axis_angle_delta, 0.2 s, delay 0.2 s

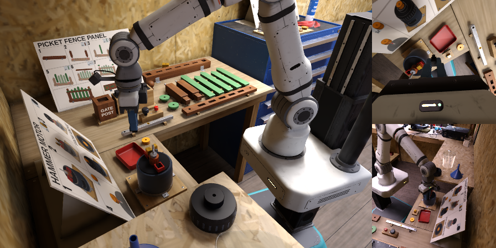R 564 -82 177, 0 1 -100, -27 -96 -1, 13. Camera 636 533 614, -29 -76 -58, -94 34 2

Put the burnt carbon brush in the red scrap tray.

position: 1.2 -3.9 -10.3; rotation: -0.01 -0.01 1.00 20.1; gripper: 0.0
